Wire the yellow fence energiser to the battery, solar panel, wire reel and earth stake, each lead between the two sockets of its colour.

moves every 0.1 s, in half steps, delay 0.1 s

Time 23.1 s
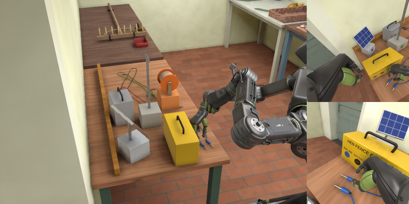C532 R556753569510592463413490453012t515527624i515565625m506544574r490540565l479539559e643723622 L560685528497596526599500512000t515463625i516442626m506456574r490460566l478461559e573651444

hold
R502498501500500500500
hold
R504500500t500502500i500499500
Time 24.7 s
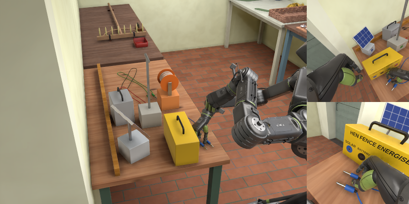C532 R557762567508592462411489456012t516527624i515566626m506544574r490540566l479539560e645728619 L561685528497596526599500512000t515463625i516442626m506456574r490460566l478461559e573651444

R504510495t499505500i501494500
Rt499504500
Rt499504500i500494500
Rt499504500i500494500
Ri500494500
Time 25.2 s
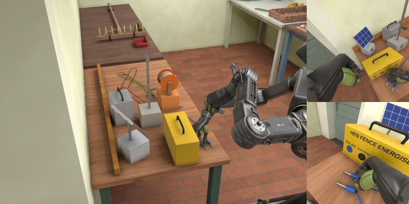C532 R557762566508592462411490455007t516530624i516560626m506544574r490540566l479539560e645728619 L560685528497596526599500512000t515463625i516442626m506456574r490460566l478461559e573651444

Rt499504500i501493500
Rt498500500i500497499
Rt499509497i502490496m500500499r500500499l500500499
Rt500517494i503482491m500500497r500500497l500500497
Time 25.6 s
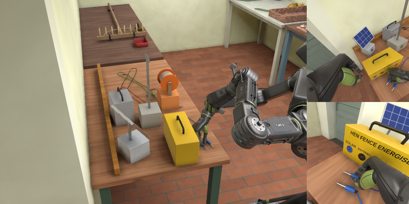C532 R557762566508592462411489455003t517532625i516557627m506544574r490540566l479539560e645728619 L560685528497596526599500512000t515463625i516442626m506456574r490460566l478461559e573651444

Rt501524491i504477488l501500497
R505506498t501522492i504479490m500500497r500500497
R505494498t501522492m500500497r500500497l501501497
R504480500i503479490m500500497
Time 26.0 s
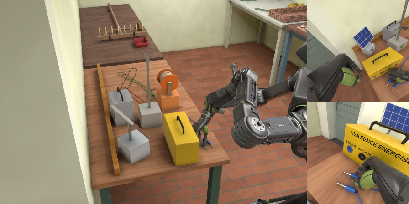C532 R557763566508592462411489455001t517533624i517554625m506544571r490540563l479539557e645728619 L560685528497596526599500512000t515463625i516442626m506456574r490460566l478461559e573651444

R502462501500500500500t502519493i503482492m500500497r500500497
R503452499t501512497i501488496m500500497r500500497l500500498
R504454500t501510498i502491497m500500497l500500498
R504466502t501510497m500500497r500501497l500500498
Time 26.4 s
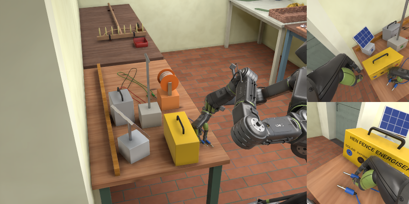C532 R557756566508592462411490455001t516533624i516555625m506544567r490540560l479540554e644726620 L560685528497596526599500512000t515463625i516442626m506456574r490460566l478461559e573651444

R501482503i502490496m500500497l500501498
R502492501
hold
Rm500501499r499501499l500501499
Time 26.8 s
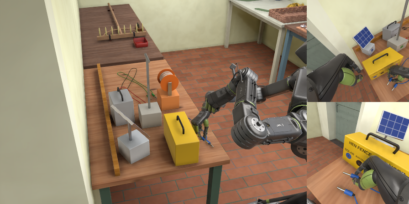C532 R557752566508592462411490455002t516533624i517555626m506544564r490541557l478541552e644725621 L560685528497596526599500512000t515463625i516442626m506456574r490460566l478461559e573651444

hold
hold
R504496502t502510497r500502499
hold
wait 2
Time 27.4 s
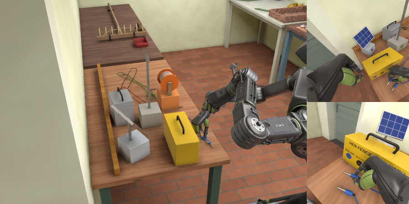C532 R557752566508592462411490455002t516533624i517555626m506545563r490543556l478542551e644725621 L560685528497596526599500512000t515463625i516442626m506456574r490460566l478461559e573651444

R506498496502510496500 L484508501502500492500t500502500i500499500
R508498493503522493500 L460518501503498484500t500504500i499496500
R509498491505528489500 L436530500505498476500
R507498490506532487500e497498501 L420538502508498469500t500505500i499495500
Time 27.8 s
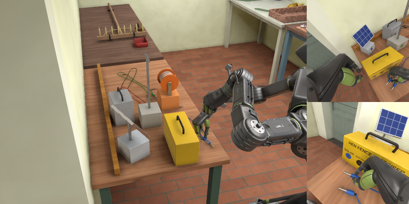C532 R558752565508593463408493462002t517533624i517555626m506545563r490543555l478542551e645725622 L556687528503596527599494513001t515465625i516441626m506456574r490460566l478461559e572653443

R508498488504534486500t502512497i501489496 L411544502507496466500t500504500
R509498491504534486500 L408546503508496464500t500504500i500496500
R510498489502534487500t502510497i501490497 L411548506510496465500t500504500i500496500
R510498489502534487500 L413552505509494467500t500504500i500495500
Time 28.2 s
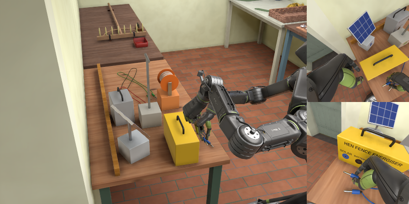C532 R559752563508593464401503486002t517533624i516555626m506545563r490543555l478542551e644726621 L538696529526591533594468514008t515470625i515437626m506456575r490460566l478461559e570660443

R510498489500534487500 L418562505509492467500e475524543
R509498491500534487500i502489496 L423574508511490468500t500503500i499497500e474528550
R509498491500532487500 L436586509511488472500e477534549
R509498491498532486500 L448592511509486476500i500499500e479544550
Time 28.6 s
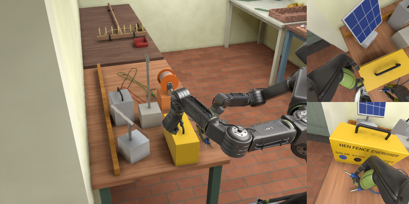C532 R561752561508592463402513512002t518533624i516556626m506545563r490543555l478542551e643727617 L520710530547578542581444515015t515474625i515432626m506456575r490460566l478461559e565666452

R510498489496534485500 L457596511508486477500e479554554
R510496489496534485500 L465598512508486479500e485552555
R509498491495534487500 L474596512508486484500
R509498491495534487500 L486584511507486486500
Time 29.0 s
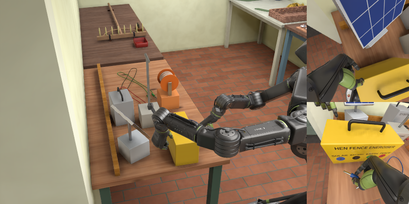C532 R562752558508591458410524536002t518533624i516555626m506545563r490543555l478542551e640729612 L509731533555565552568429518016t515475625i515432626m506456575r490460566l478461559e561676463

R511498490494532488500 L506556510
R511500490494532488500e490494489 L523530507501496498500
R511500492493534488500e486486498 L521508503
R511498492492534489500e487486500 L509500500
